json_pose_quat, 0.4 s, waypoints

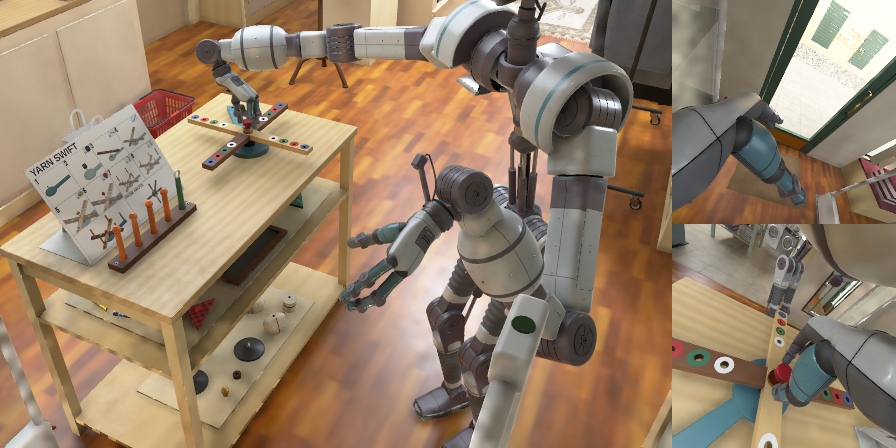R 482 -769 106, -2 4 -100, -45 89 4, 25, tips 21 26 153, 23 89 154, 9 55 90. L 619 341 383, 70 -44 -57, -47 -87 10, 119, tips 21 14 152, 30 -130 154, 6 -130 154. Base. Camera 1030 1157 1182, -33 -72 -61, -91 41 1
{"right": {"position": [0.482, -0.769, 0.106], "rotation": [0.004, 0.231, -0.973, -0.020], "gripper": 0.025, "thumb": [0.021, 0.026, 0.153], "index": [0.023, 0.089, 0.154], "middle": [0.009, 0.055, 0.090]}, "left": {"position": [0.619, 0.341, 0.383], "rotation": [0.156, 0.863, -0.196, 0.439], "gripper": 0.119, "thumb": [0.021, 0.014, 0.152], "index": [0.030, -0.130, 0.154], "middle": [0.006, -0.130, 0.154]}, "base": [0.000, 0.000, 0.000]}

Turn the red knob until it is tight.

{"right": {"position": [0.483, -0.769, 0.106], "rotation": [0.006, 0.230, -0.973, -0.019], "gripper": 0.016, "thumb": [0.021, 0.033, 0.153], "index": [0.023, 0.084, 0.155], "middle": [0.009, 0.055, 0.093]}, "left": {"thumb": [0.021, 0.013, 0.152]}}
